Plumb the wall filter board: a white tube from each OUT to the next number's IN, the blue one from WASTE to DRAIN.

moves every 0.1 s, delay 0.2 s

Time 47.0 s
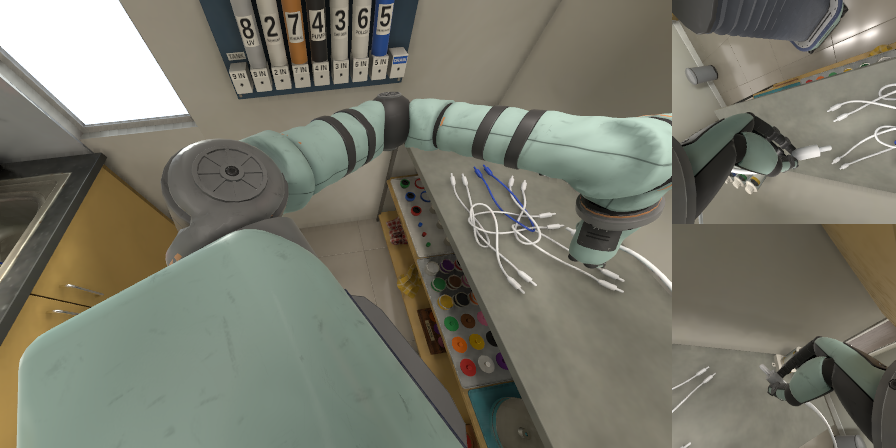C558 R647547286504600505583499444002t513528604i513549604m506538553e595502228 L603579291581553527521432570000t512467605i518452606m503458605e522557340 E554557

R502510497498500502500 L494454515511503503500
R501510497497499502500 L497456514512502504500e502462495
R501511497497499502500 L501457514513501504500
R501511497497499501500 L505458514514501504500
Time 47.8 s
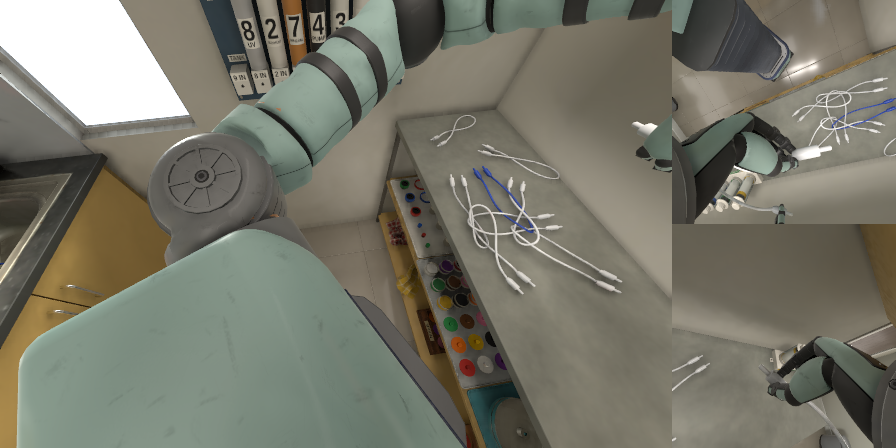C558 R650559285498600496584499445002t513528604i513549604m506538553e597509231 L601542306577549540534415540000t512468605i518452606m503458605e523523337 E554557

R501510497497499502500 L513454515518499504500
R500507498498499501500 L510465512514499503500
L503483505507500501500
R499499499
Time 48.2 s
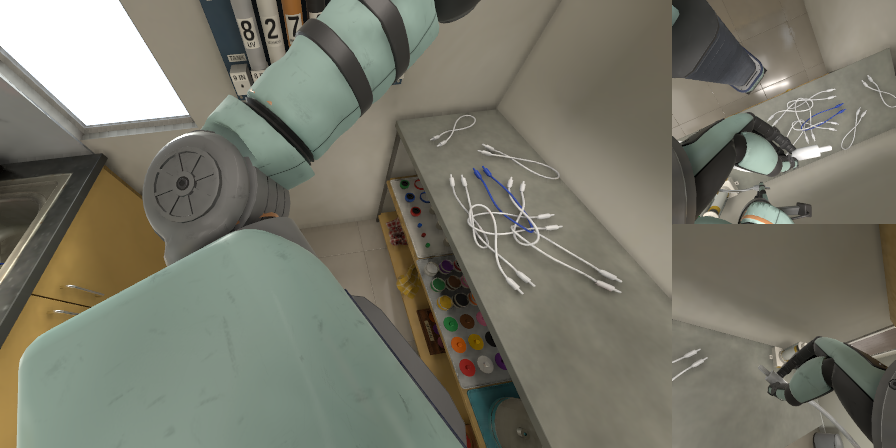C558 R650564284495600492584500446002t513528604i513549604m506538553e598513233 L607522314573543553540410517000t512468605i518452606m503458605e528508324 E554557

L498499500
hold
Rt502526488i504478489
R498499499
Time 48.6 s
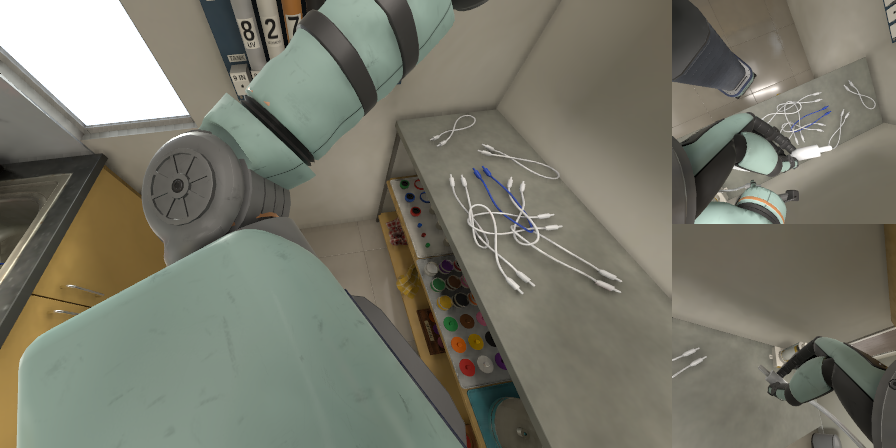C558 R651565284495599491584500446002t513528604i513549604m506538553e598513234 L608518315573540556541410512000t512468605i518452606m503458605e528506321 E554557

L499499498
R498498500
hold
hold
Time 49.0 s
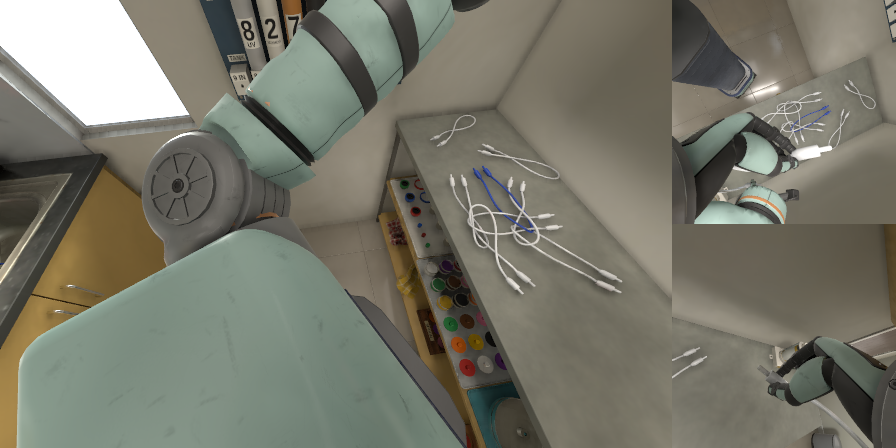C558 R651565284495599491584500446002t513529604i514550605m506538553e598513234 L608518315573540555541410512000t512468605i518452606m503458605e528506321 E554557

hold
hold
B501504501
B503512504
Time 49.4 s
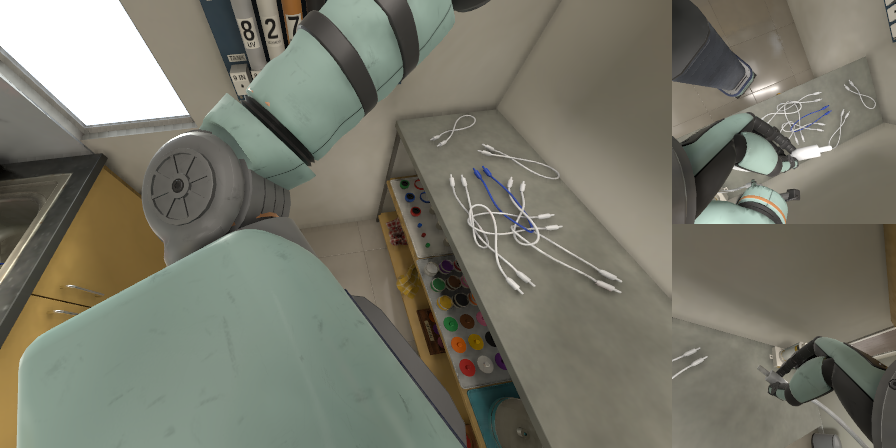C558 R651565284495599491584500446002t513529604i514550605m506538553e597514234 L608519315573540555541410512000t512468605i518452606m503458605e529507321 E554557

B505521508
B508530511
B510539513
B512547516
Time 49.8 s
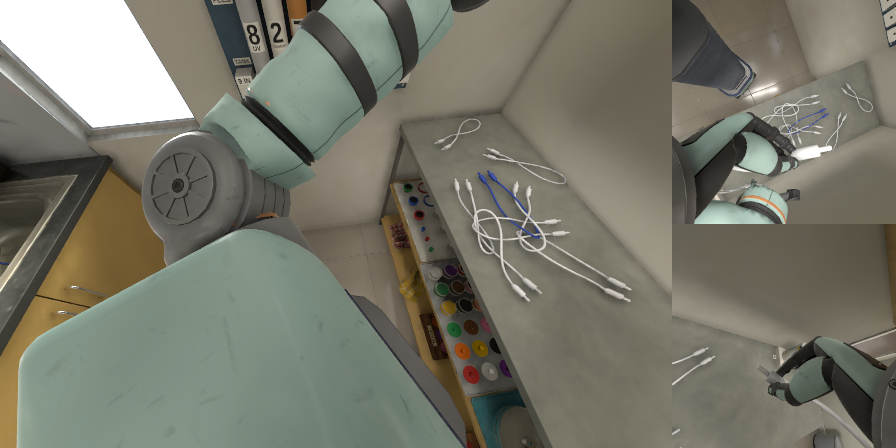C558 R650565285494600492584500446002t513529604i514550605m506538553e597514235 L608518316573540556542410511000t512468605i518452606m503458605e528507323 E554557

Rt503525488 B513553519
B514558520
B515561521
B516564523
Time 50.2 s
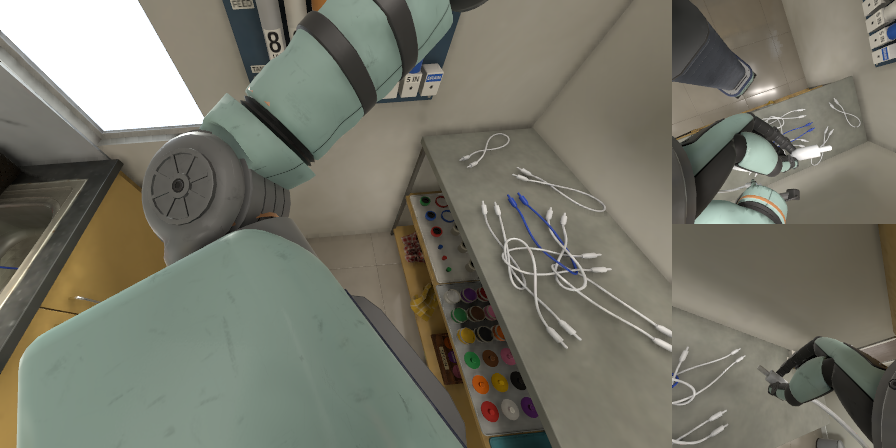C558 R650565285495599491584500446002t513529604i514550605m506538553e598514231 L608519316573540555541410512000t512468605i518452606m503458605e530507319 E554557

B516565523
B515564522
B515561522
B514558521
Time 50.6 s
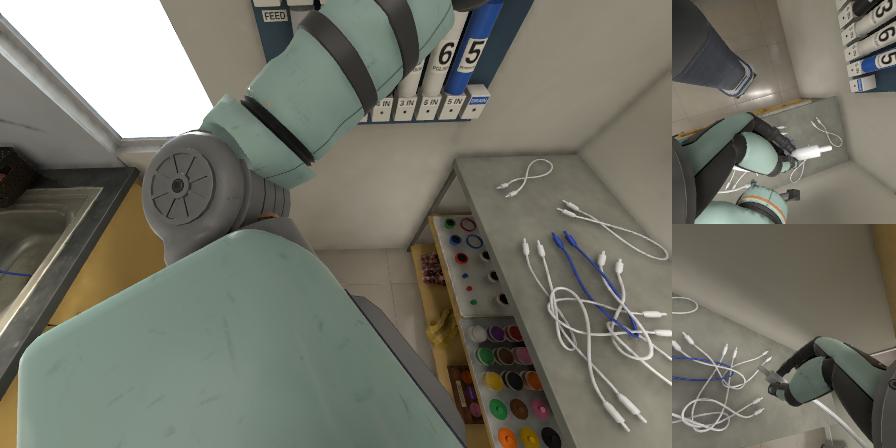C558 R650565284495599491584500446002t513529604i514550605m506538553e599513230 L608519315573540556541410512000t512468605i518452606m503458605e530506318 E554557

B513553519
B512547516
Rt504525489 B510539513
B508531511
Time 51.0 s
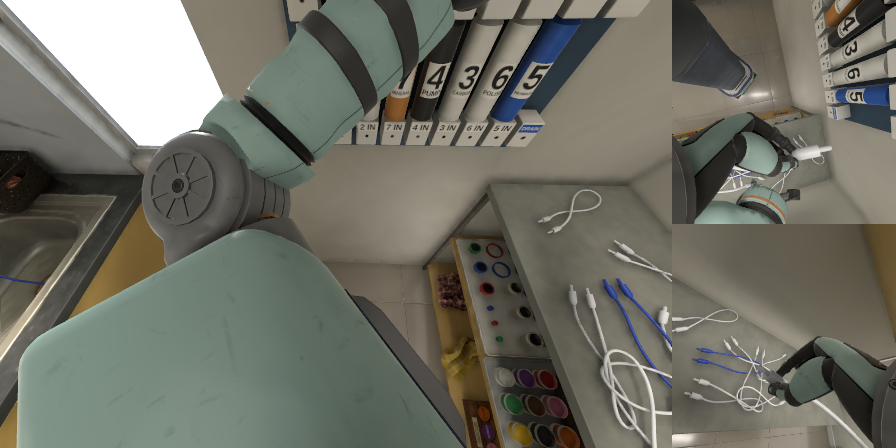C558 R650565284495599491584499446002t513529604i514550605m506538553e599513229 L608519315573540555541410512000t512468605i518452606m503458605e530506317 E554557

B506522508
B503512504
hold
hold
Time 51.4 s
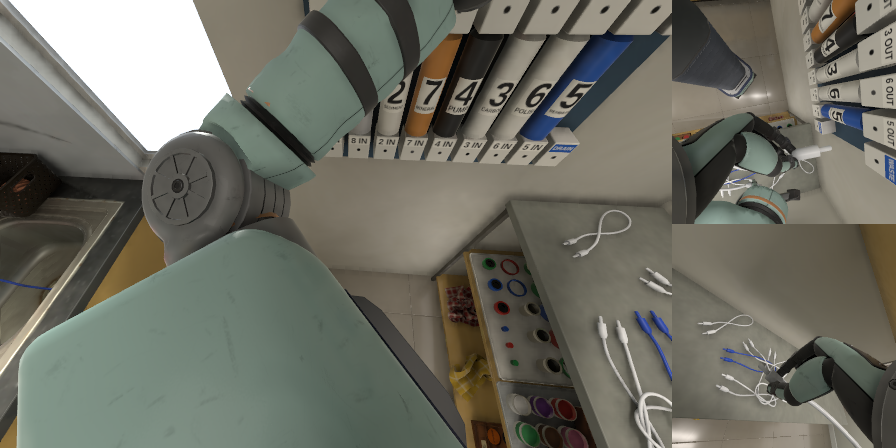C558 R651565283495599491584499446002t515529604i514550605m506538553e599513231 L609519314573540555541410512000t512468605i518452606m503458605e530506318 E554557

hold
hold
hold
hold
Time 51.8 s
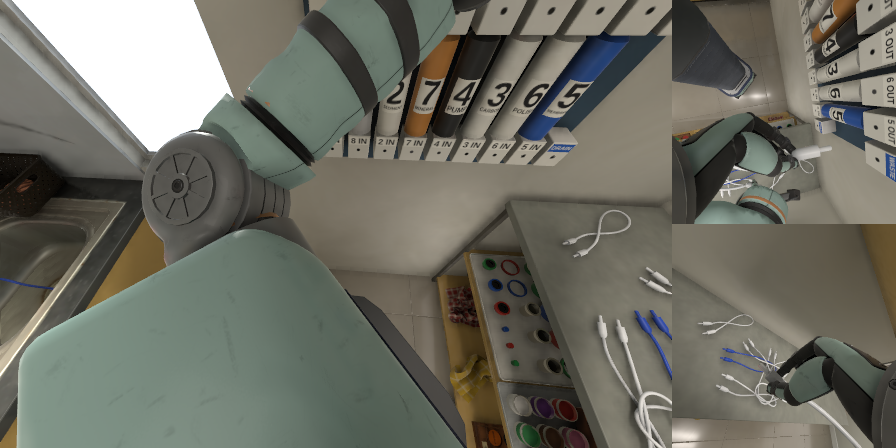C558 R650565284495600492584500446002t515529604i514550605m506538553e597513235 L608518315573540556541410511000t512468605i518452606m503458605e528506322 E554557

hold
hold
L499498497
hold
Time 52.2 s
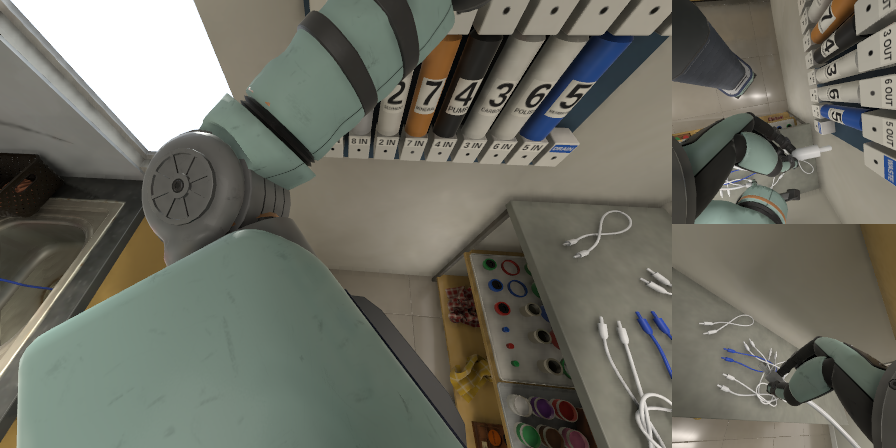C558 R651565284495599491584500446002t515529604i514550605m506538553e598514234 L608519315573540555541410512000t512468605i518452606m503458605e529507321 E554557

hold
hold
hold
E500497
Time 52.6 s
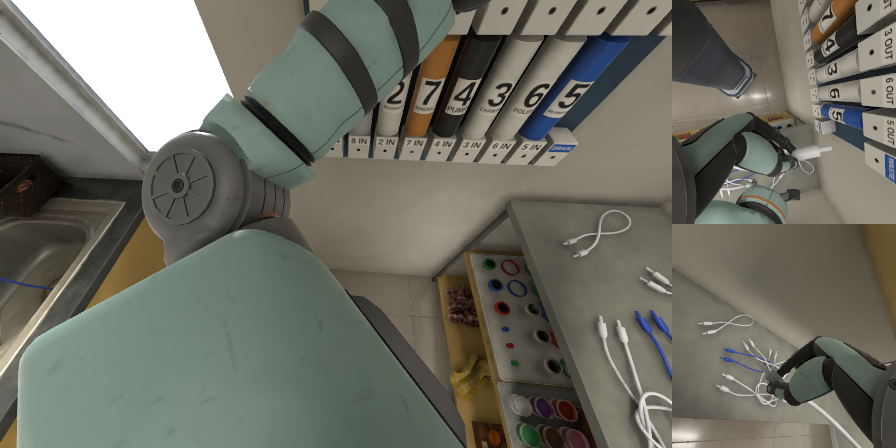C558 R651565284495599491584500446002t515529604i514550605m506538553e597514234 L608518315573540556541410512000t512468605i518452606m503458605e529507321 E554557

E498481
E496458
E494441
E494444
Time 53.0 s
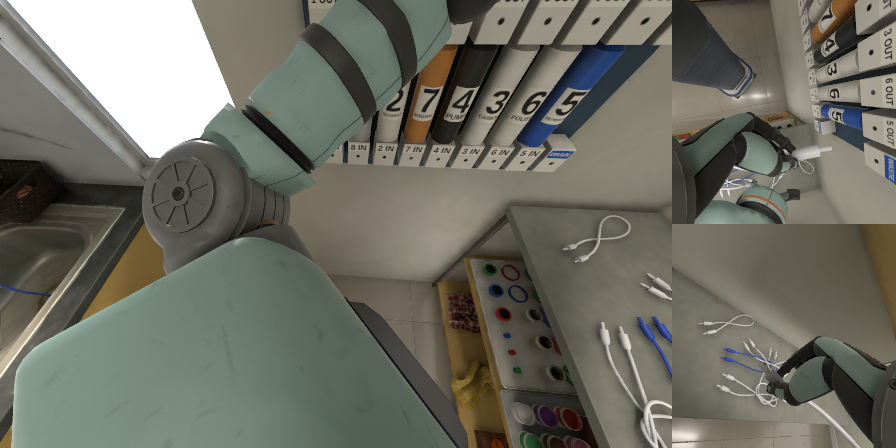C556 R650566284495599491585500447002t515529604i514550605m506538553e597514234 L608519315573540556541410512000t512468605i518452606m503458605e528507320 E553555

hold
hold
hold
hold
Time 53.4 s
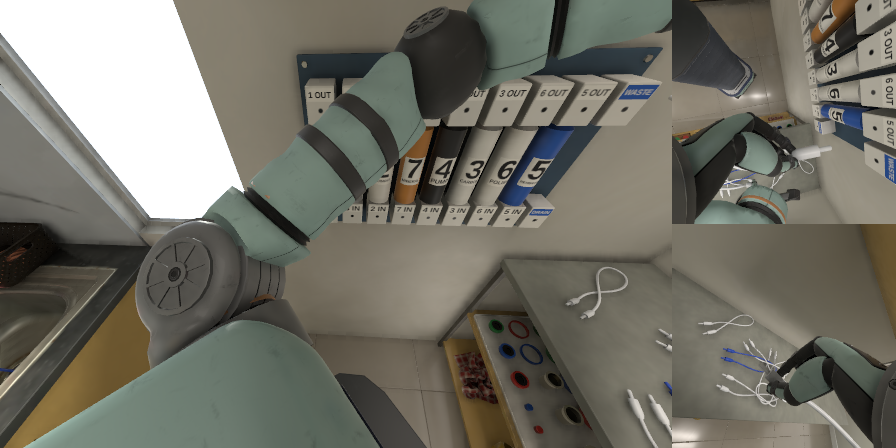C543 R649570285495599491586500449002t515529604i514550605m506538553e597519233 L606523314571540557541410513000t512468605i518452606m503458605e526512318 E552543

hold
Rt500525489
hold
hold
hold
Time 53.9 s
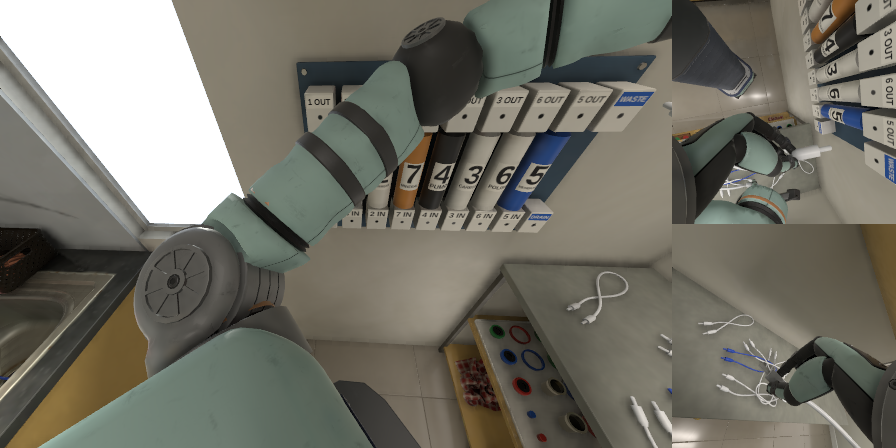C543 R649570285495599491586500449002t515529604i514550605m506538553e597519233 L606524314571540558541410513000t512468605i518452606m503458605e526512318 E552542

hold
hold
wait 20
L502507516498501500500
L505515532495501500500
